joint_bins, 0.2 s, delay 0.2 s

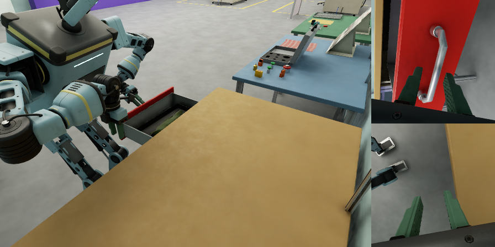R joints 110 43 -84 131 84 -94 10, 374 -152 886, 1 0 -100, 98 -21 1, 34. L joints 44 77 -120 133 -82 -78 31, 182 303 725, 86 -19 -47, -46 11 -88, 34. Torso joints 384. Base. Camera 895 -703 1438, -31 75 -58, 92 38 -1

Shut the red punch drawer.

128 128 128 128 128 128 128 79 129 127 130 127 131 130 128 7 128 128 128 128
